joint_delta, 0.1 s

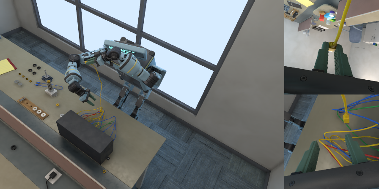R joints 120 29 -92 80 133 -76 105, 520 -46 214, -35 59 -73, 87 50 -1, 50. L joints 156 18 -76 73 113 -62 8, 531 -59 630, 42 -75 -50, 87 49 0, 13. Torso joints 381. Base. Camera 1346 784 1568, -62 -30 -72, -55 83 12

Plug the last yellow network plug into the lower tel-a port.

R500500500499500500499500 L500499500499500500499487 B499531500
